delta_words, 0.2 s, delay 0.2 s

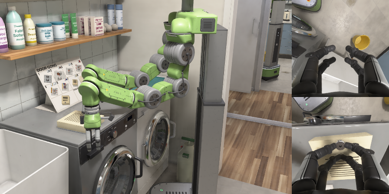R -299 662 1518, -6 100 3, -47 0 -89, 16, tips 17 -16 146, 18 17 145, -18 6 145, -18 -3 146. L -217 624 1126, 2 100 -9, 14 -9 -99, 25, tips 18 20 146, 18 -20 147, -18 -20 146, -18 20 146. Base. Camera 1573, 0 34 94, 100 0 0

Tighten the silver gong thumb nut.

R right 4 away 5 cw 19 close 15t501533480i500456469m500457464r500544461 L right 0 close 1i500500500m500500500r500500500 B500500500
